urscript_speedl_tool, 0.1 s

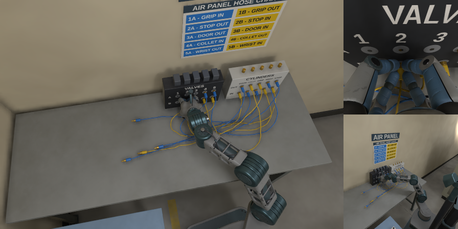R 84 1152 651, -11 68 72, 77 52 -37, 14, tips 0 -16 158, 16 0 158, 0 17 158, -17 0 158. Base. Camera 1226, 0 89 45, 100 -1 0

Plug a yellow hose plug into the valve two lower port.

speedl(in_tool([0.001, -0.002, 0.007, 0.01, 0.04, -0.02]), a=5)
rq_move(255)
set_thumb([0.000, 0.000, 0.000])
set_index([0.000, 0.000, 0.000])
set_middle([0.000, -0.005, -0.010])
set_ring([0.001, 0.000, -0.011])
set_base([0.000, 0.000, 0.00])
